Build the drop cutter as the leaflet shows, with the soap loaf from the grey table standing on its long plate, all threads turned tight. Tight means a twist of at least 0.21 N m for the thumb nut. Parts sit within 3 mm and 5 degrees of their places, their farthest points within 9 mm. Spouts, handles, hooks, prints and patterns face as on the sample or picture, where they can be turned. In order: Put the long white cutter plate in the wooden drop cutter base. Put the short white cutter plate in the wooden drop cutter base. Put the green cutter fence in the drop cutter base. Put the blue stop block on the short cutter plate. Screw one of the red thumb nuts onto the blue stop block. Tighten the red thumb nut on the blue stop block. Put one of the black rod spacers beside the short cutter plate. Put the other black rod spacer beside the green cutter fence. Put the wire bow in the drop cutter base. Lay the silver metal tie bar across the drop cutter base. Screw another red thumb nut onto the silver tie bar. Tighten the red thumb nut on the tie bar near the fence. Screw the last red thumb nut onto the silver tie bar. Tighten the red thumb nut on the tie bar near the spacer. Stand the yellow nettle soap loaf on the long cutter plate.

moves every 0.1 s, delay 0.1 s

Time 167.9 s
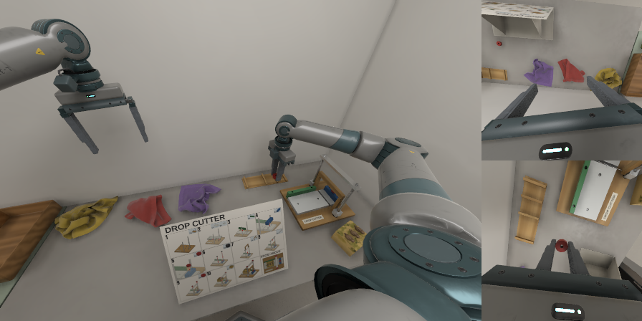C540 R546639387499600500542500409031e619575345 L408575358500600500411500454128e376526281

R561474522500474499500
R562474522501474499500
R562474522501474500500
R562474522501474500500
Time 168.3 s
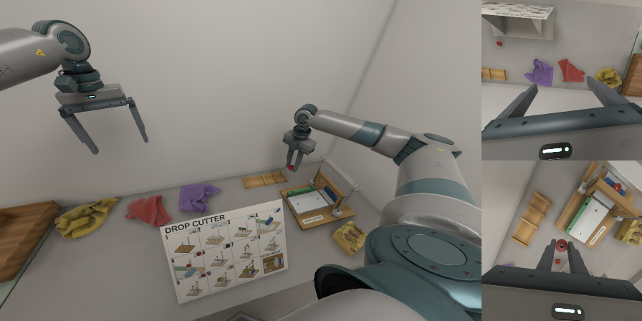C540 R565632395500600500565500424031e628568338 L407575358500600500411500454128e375526281

R562475522500474500500
R562475522500474500500
R562475522500474499500
R561476522501474499500
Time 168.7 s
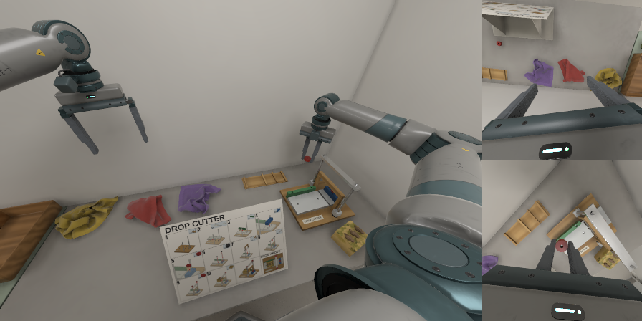C540 R585624402499600499584500445031e633563333 L407575359500600500411500454128e375526281

R559478521501475499500
R551484518501479500500
R540492513501484500500
R525502508501490499500
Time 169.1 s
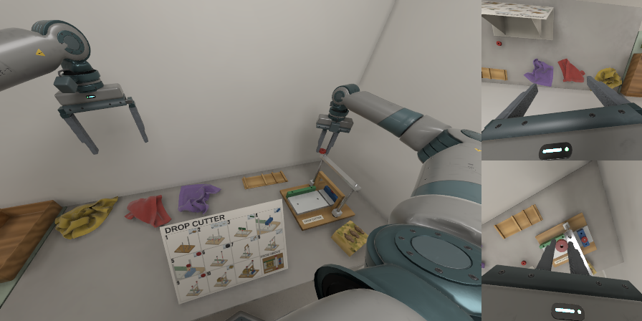C540 R602618409499600499595500468031e635561331 L407575358500600500411500454128e375526281

R513510504500494499500
R505510501
hold
hold
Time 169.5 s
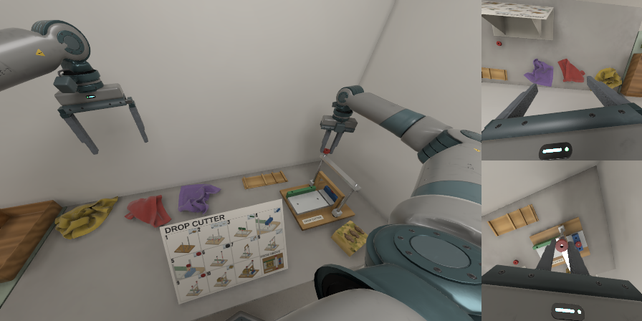C540 R607621411500600499597500474031e635561331 L407575358500600500411500454128e375526281

R500499498501500500500
hold
hold
hold
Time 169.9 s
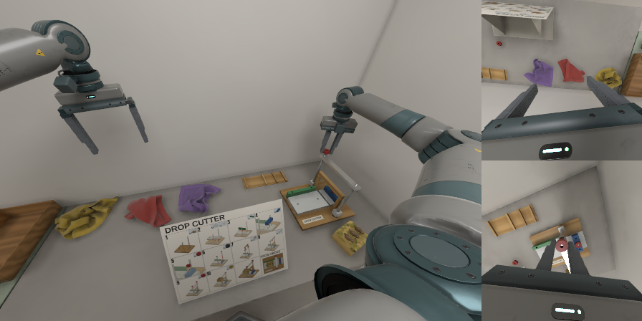C540 R607621411500600500597500475031e636561330 L407575358500600500411500454128e375526281

hold
hold
R499499498
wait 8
R500500498
R500501497
R500503497
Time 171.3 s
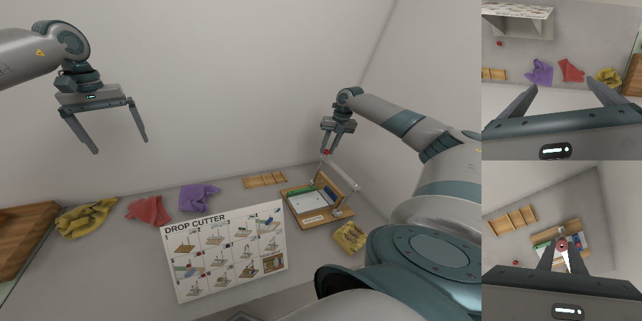C540 R607621411500600500597500475031e636561330 L407575358500600500411500454128e375526281

R500505498
R500506498
R499506498
R499507498
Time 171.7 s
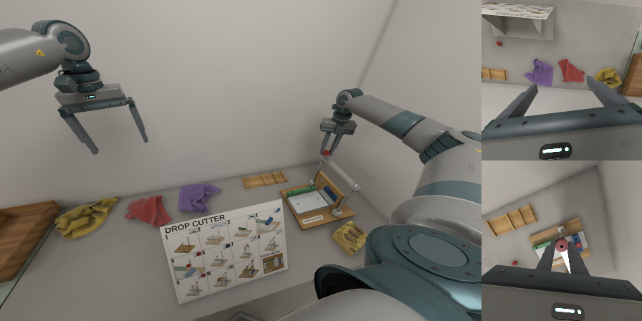C540 R607623411500600500597500475031e636561330 L407575358500600500411500454128e375526281

hold
R500502499
hold
hold
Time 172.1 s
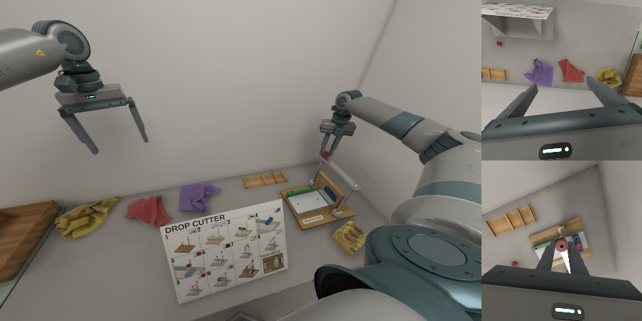C540 R607624411500600500597500475031e636562330 L407575359500600500411500454128e375526281

R500499499
hold
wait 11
R500500499500512500500
R500502499500525500500
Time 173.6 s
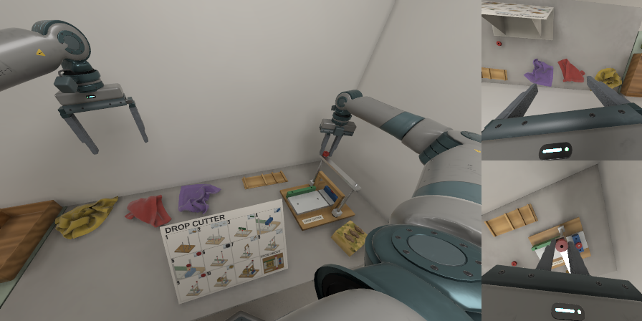C540 R607624411500600500596500473031e636562330 L407575359500600500411500454128e375526281

R500502499500544500500
R500502499500558500500
R500503499500567500500
R500503498500572500500
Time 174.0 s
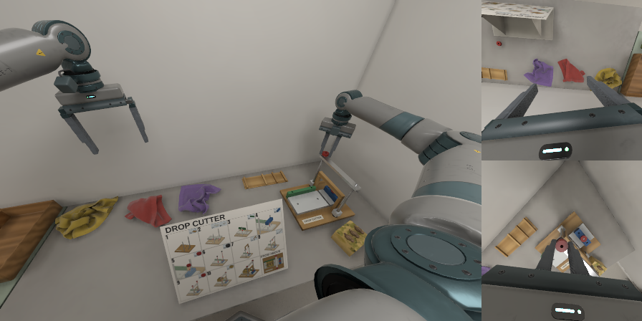C540 R607624411500600500570500428031e636562330 L407575359500600500411500454128e376526282

R500503498500573500500
R500503498500574500500
R500503498500574500500
R500502498500575500500
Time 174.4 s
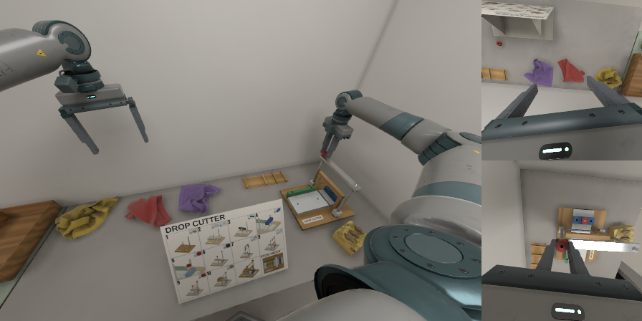C540 R608624411500600500509500400031e636562330 L407575359500600500411500454128e376526282

R500503498500575500500
R500503498500575500500e498501503
R500503498500574500500
R500503498500574500500
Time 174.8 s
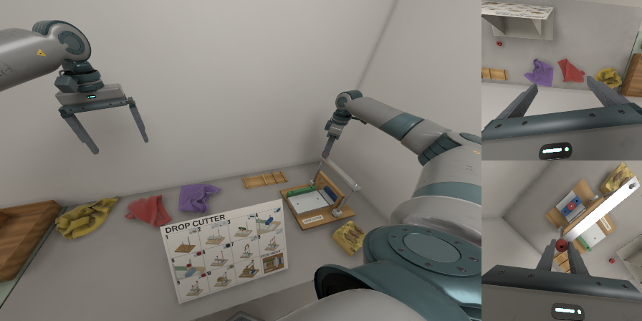C540 R608624411500600500435500424031e636563330 L407575359500600500411500454128e376526282

R500503498500574500500
R499503498500575500500
R499503498500575500500
R499502498500575500500
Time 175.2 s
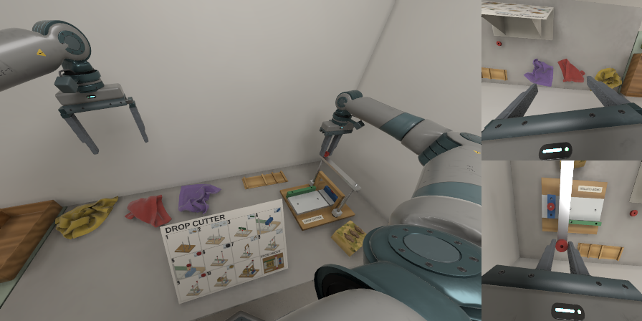C540 R607624411500600500400500492031e636562330 L407575359500600500411500454128e376526282

R499502498500574500500
R499502498499572500500e497500504
R499502498499560500500
R499502498500546500500
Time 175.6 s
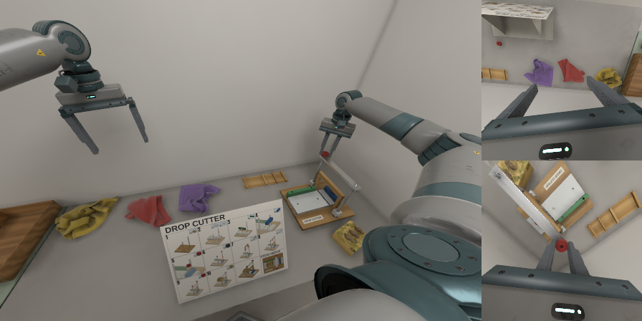C540 R607624411500600500429500570031e636562330 L407575359500600500411500454128e376526281

R499502498500534500500
R499502498500528500500
R499502498499526500500
R499502498500527500500
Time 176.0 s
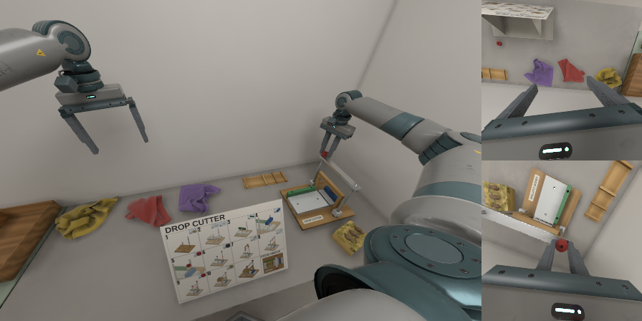C540 R607624411500600500453500588031e636562330 L407575359500600500411500454128e376526281

R499502498500539500500
R499503498500554500500
R499503499499566500500
R499502499499571500500
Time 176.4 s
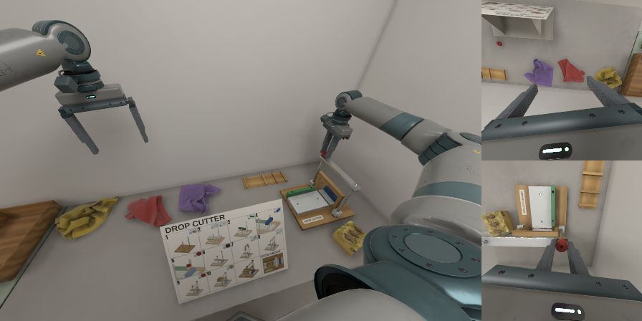C540 R607625411500600500504500600030e636562330 L407575359500600500411500454128e376526281

R499502499500573500500
R499502499500570500500
R499502499500553500500
hold
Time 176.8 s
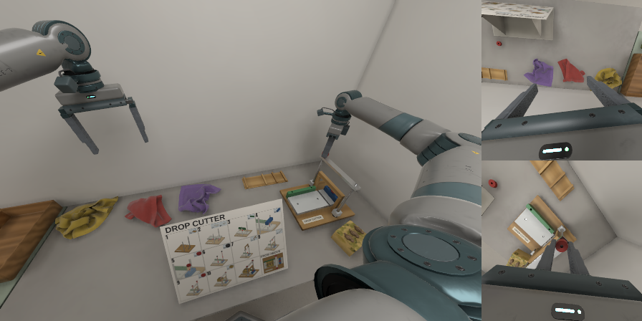C540 R607625411500600500569500572030e636563330 L407575359500600500411500454128e376526282

hold
hold
hold
hold
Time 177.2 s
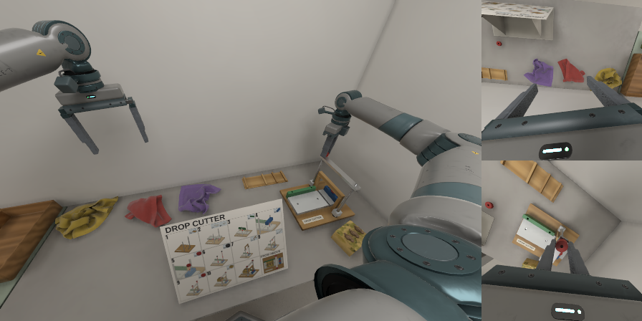C540 R607625411500600500577500564030e636563330 L407575359500600500411500454128e376526282

R499501499500498500510
R499499499500491500500
R499497498500472500500
R499496497500452500500
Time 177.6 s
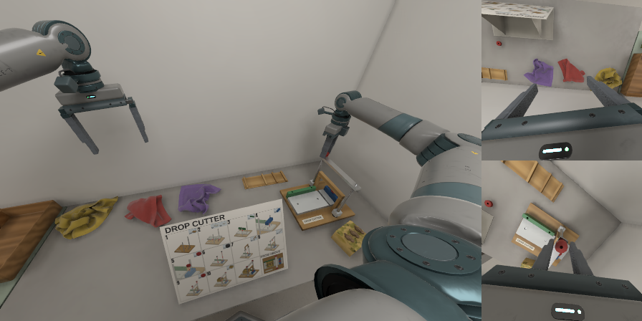C540 R607625411500600500571500570040e635563330 L407575359500600500411500454128e375526281

R499496497500436500500e498498503
R499498497500428500500
R499498498500425501500
R500499498500424501500
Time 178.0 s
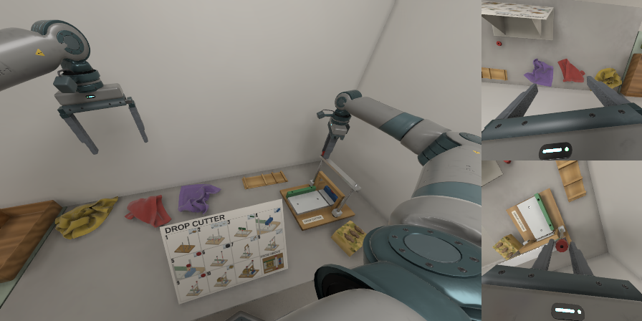C540 R607624411500600500518500598041e636562330 L407575358500600500411500454128e375526281

R500499498500423500500
R500499498500423500500
R500498498500423500500
R500498498500423500500
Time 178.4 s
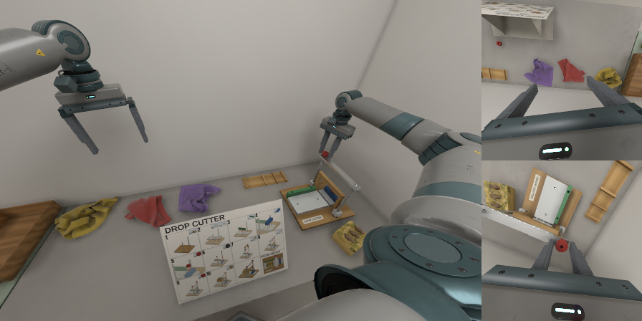C540 R607625410500600500433500574041e636562330 L407575358500600500411500454128e375526281

R500498498500424500500
R500499498500424500500
R500499498500424500500
R500499499500423500500
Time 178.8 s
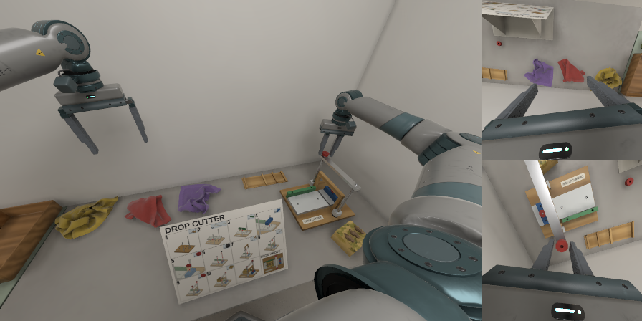C540 R607624410500600499400500502041e636563330 L407575358500600500411500454128e375526281

R500499499500423500500e498500502
R500499499500423500500
R500498498500423500500
R500498498500424500500
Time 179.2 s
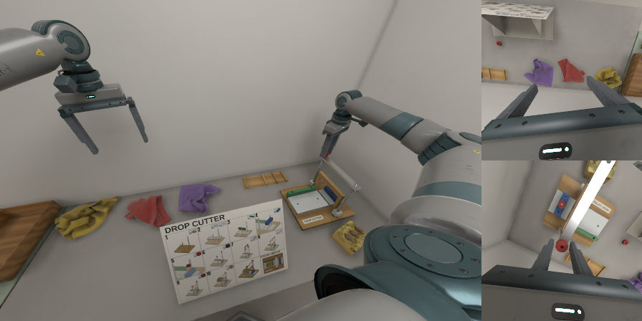C540 R607624410500600499424500435041e636562330 L407575358500600500411500454128e375526281

R500498499500424500500
R500499499501424501500
R499499499500423501500
R499499499500423501500
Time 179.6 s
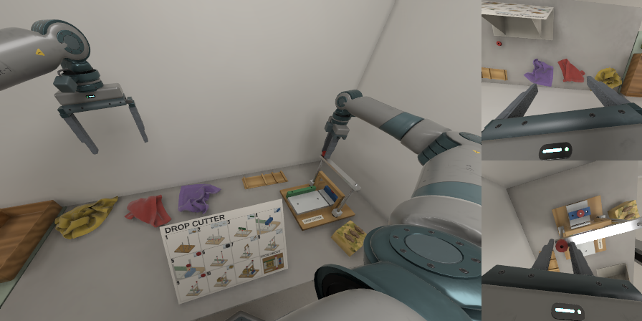C540 R607624410500600499495499400041e636562330 L407575358500600500411500454128e375526281

R499499499500423500500e497499504
R499498499501423500500
R499498499501424500500
R500498498501424500500
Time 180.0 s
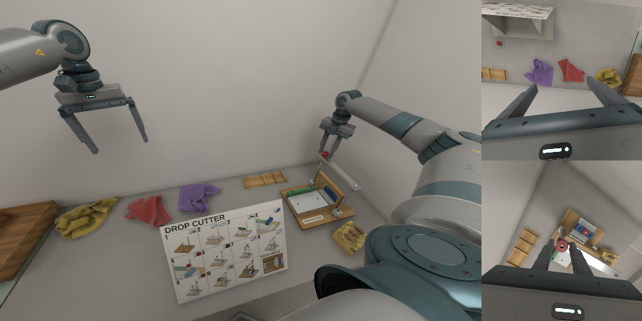C540 R607624411500600499570500429041e636562330 L407575358500600500411500454128e375526281

R500498498500424500500
R500499498500427500500
R499499499500446500500
R499499499500468500500
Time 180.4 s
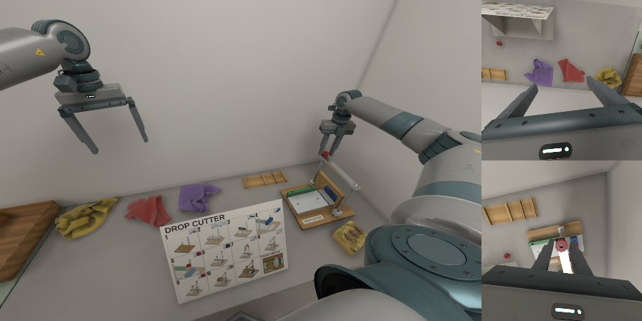C540 R607624411500600500600500507040e636562330 L407575358500600500411500454128e375526281

hold
hold
hold
hold
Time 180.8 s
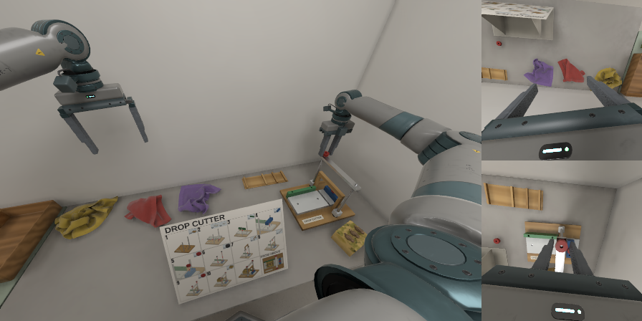C540 R607624411500600500598500519040e636562330 L407575358500600500411500454128e375526281

R499498498500505500481
R499498498500513500500
R500498498500531500500
R500499498500550500500
R500499498500565500500
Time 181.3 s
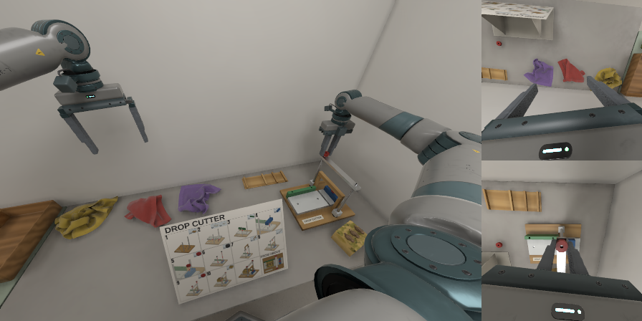C540 R607624411500600499600500507029e636562330 L407575358500600500411500454128e375526281

R500499498500572500500
R500499498500575500490
R500499498500576500500
R500499498500576500500e499499501
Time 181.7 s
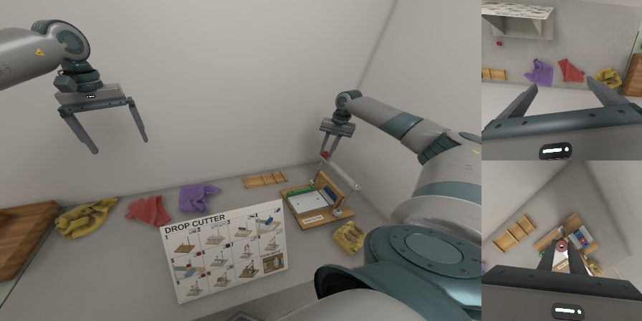C540 R607624411500600499574500432029e636562330 L407575358500600500411500454128e375526281

R500499498500576499500
R500499498500576499500
R499499498500576499500
R499499498500577499500
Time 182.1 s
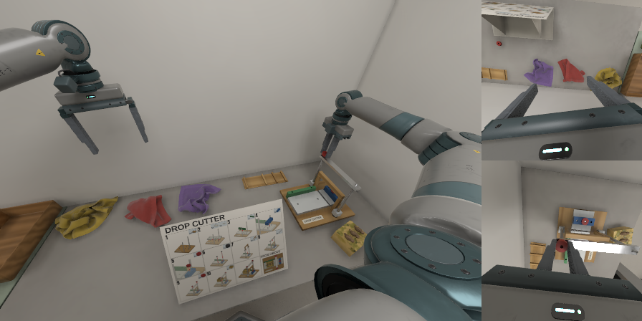C540 R607625411500600499512499401029e636562330 L407575359500600500411500454128e375526281

R499499498500577499500
R499499498500576499500
R499499498500576500500
R499499498500576500500
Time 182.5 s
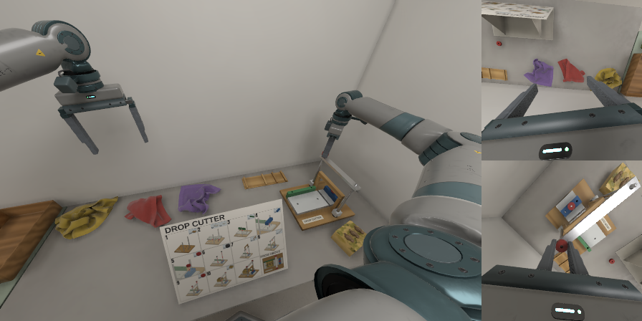C540 R607625410500600500435500424029e636562330 L407575359500600500411500454128e375526281

R499498498500574500500
R499498498500561500500
R499498499500547500500
R499498499500535500500e497500504
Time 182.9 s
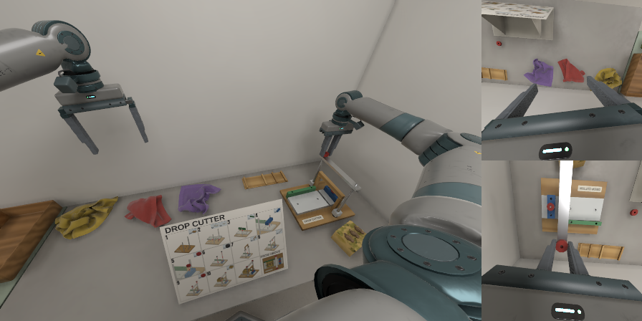C540 R607625410500600500400500491029e636563329 L407575359500600500411500454128e375526281

R499498499500529500500
R499498499500526500500
R499498499500528500500
R499498499500540500500
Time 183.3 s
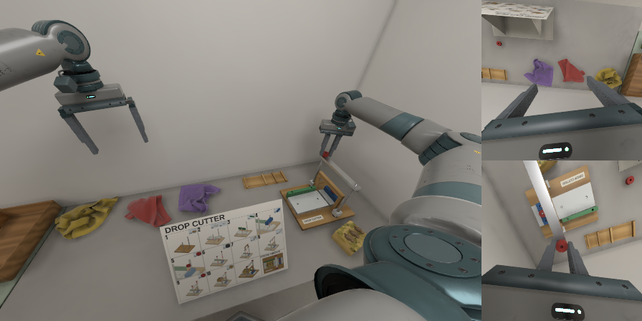C540 R607625410500600500404500529029e636562330 L407575359500600500411500454128e375526281

R499498499500555500500
R499499499500566500500
R499499499501573500500
R500498499501575500500
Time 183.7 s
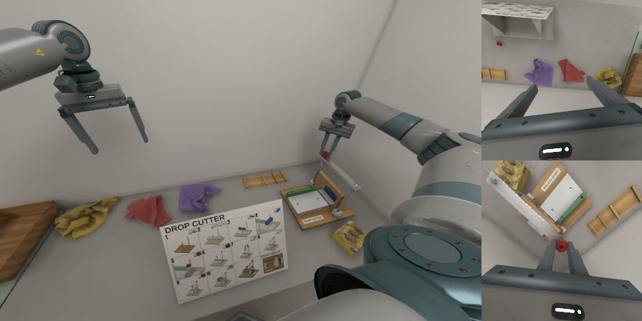C540 R607625410501600499428501570029e635563330 L407575359500600500411500454128e375526281

R500498499501576500500
R500498499501576500500e499498502
R500498499501576500500
R500498499501576500500
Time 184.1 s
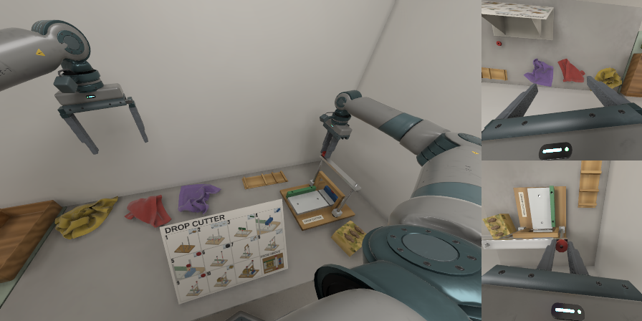C540 R607625410500600499510501599029e636562330 L407575358500600500411500454128e375526281

R500498499500572499500
R500498499500554499500
hold
hold
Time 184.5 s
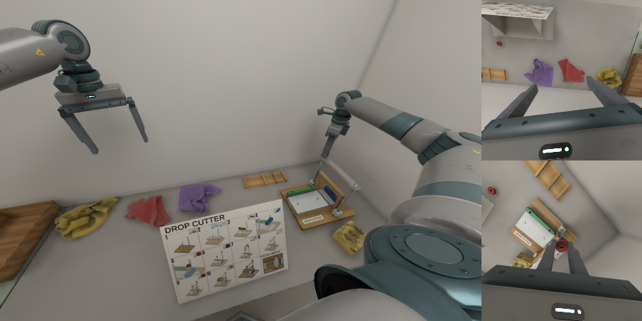C540 R607625411500600499569501572029e636562330 L407575358500600500411500454128e375526281

hold
hold
hold
R500498498500498500511
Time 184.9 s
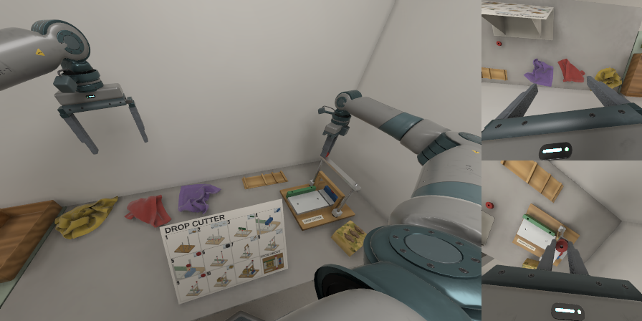C540 R607625411500600499577500564029e636562330 L407575358500600500411500454128e375526281

R500498498500491500500
R499499498500472500500
R499499498500452500500
R499499498500436500500
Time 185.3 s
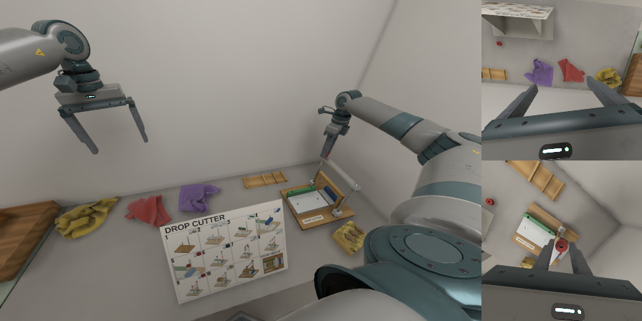C540 R607625411500600499571501570040e636562330 L407575358500600500411500454128e375526281

R499499498500428500500
R499499498500425500500
R499498498500424500500
R500498498500423501500
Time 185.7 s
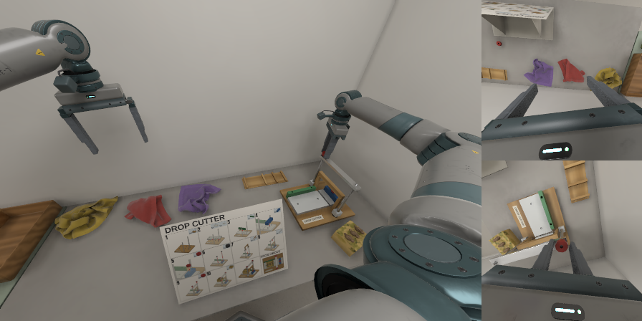C540 R607625410500600499508501600040e635563330 L407575358500600500411500454128e375526281

R500498498500423501500
R500499498500423501500
R500499498500424500500e498498503
R500499498500424500500
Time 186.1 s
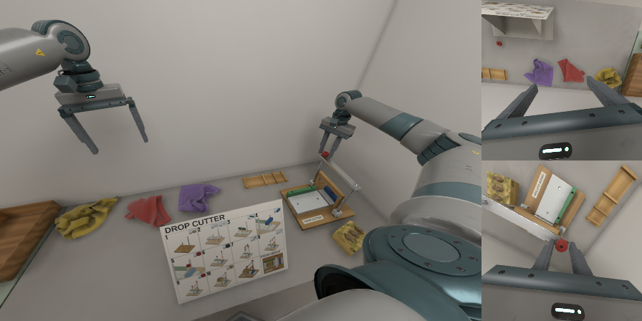C540 R607625410500600499425500566040e636563330 L407575358500600500411500454128e375526281

R500498498501423500500
R500498498501423500500
R500498498500423500500
R500498498500424500500
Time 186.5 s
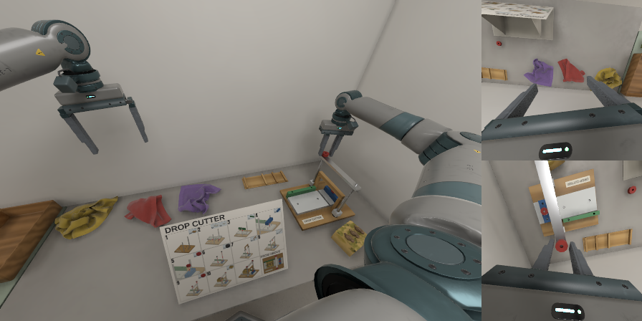C540 R607625410500600500400500491040e636562330 L407575358500600500411500454128e375526281

R500498499500424500500
R500499499500424500500
R500499499500423500500
R500499499500423500500
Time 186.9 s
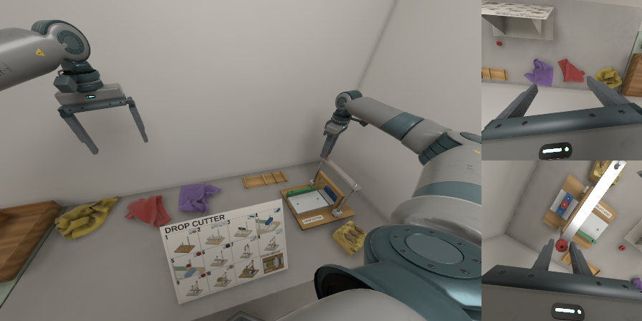C540 R607625410500600499431500428040e636562330 L407575358500600500411500454128e375526281

R500498498500423500500
R500498498500423500500
R499499498500424500500
R499499499500424501500
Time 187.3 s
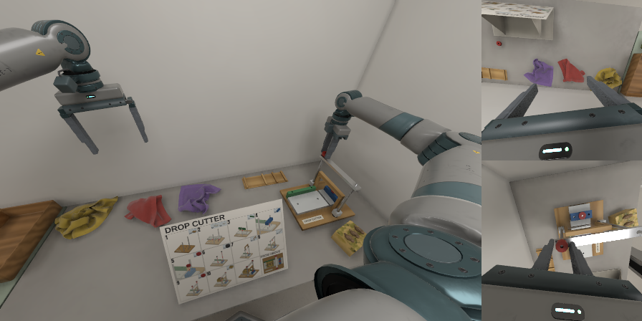C540 R607625410500600499506499400040e636562330 L407575358500600500411500454128e375526281

R499499499500424501500e498498503
R499498499500423501500
R499498499501423500500
R499498499501423500500
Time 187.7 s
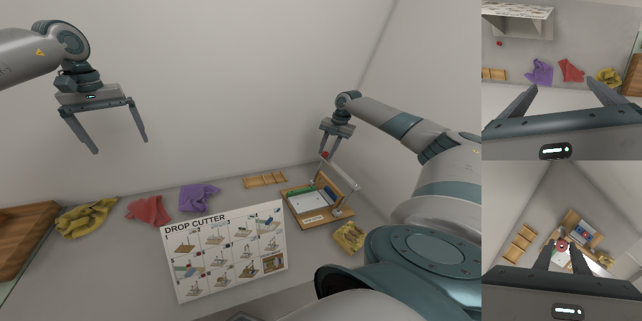C540 R607625411500600499577500436040e636562330 L407575358500600500411500454128e375526281

R499498498501427500500
R500498498500446500500
hold
hold
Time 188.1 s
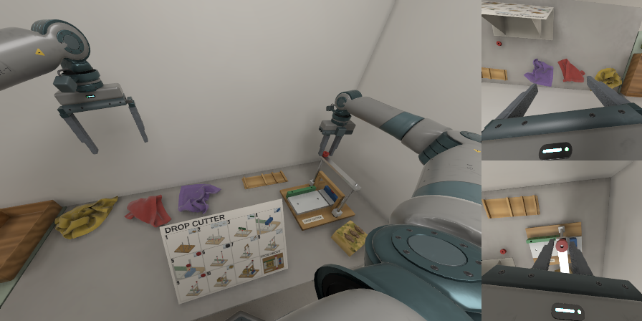C540 R607625411500600500600500507040e636562330 L407575358500600500411500454128e375526281

hold
R499499499
hold
R499499499500501500481
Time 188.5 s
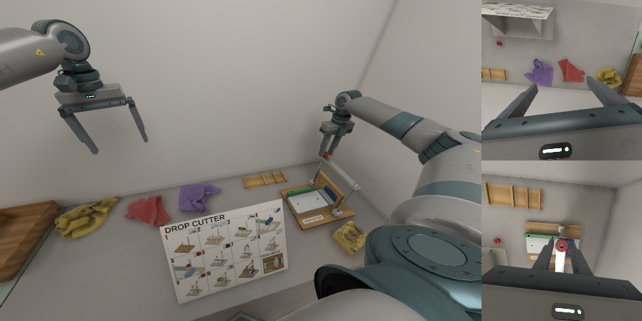C540 R607625411500600499598500519040e636562330 L407575358500600500411500454128e375526281

R500499498500505500500
R500498498500512500500
R500498498500531500500
R500498498500550500500
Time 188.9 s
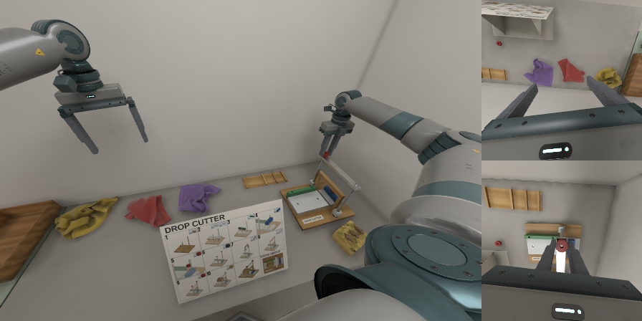C540 R607625411500600499599500512031e636562330 L407575358500600500411500454128e375526281

R500498498500565500500
R500498498500572500500
R500498498500575500500
R500498498500576500500
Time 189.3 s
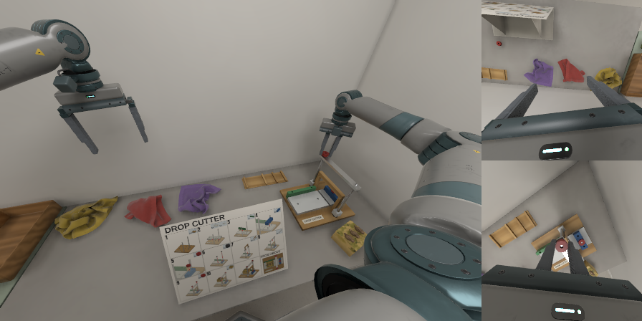C540 R607625411500600499586500448031e636562330 L407575358500600500411500454128e375526281

R500498498500576499500
R500498498500576499500e498500502
R499498498500576499500
R499498498500576499500
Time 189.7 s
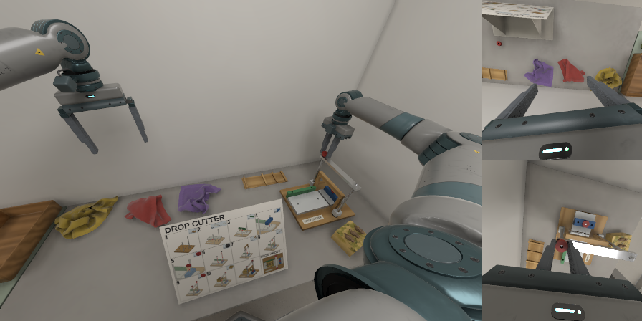C540 R607625410500600500521500402031e636562330 L407575358500600500411500454128e375526281

R499498498500576499500
R499498498500576500500
R499498498500576500500
R499498498500576500500
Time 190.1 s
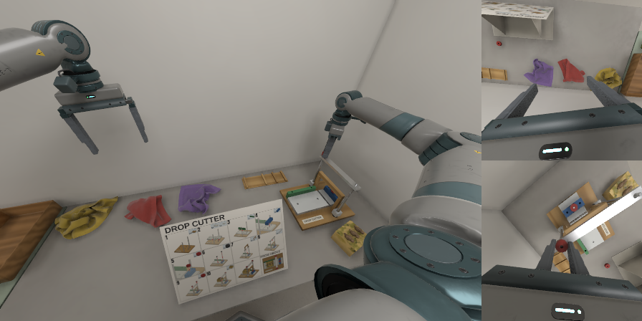C540 R607625410500600500444500417031e636562330 L407575358500600500411500454128e375526281

R499498498500576500500
R499498498500576500500
R499498498500576500500e497500505
R499498499500576500500
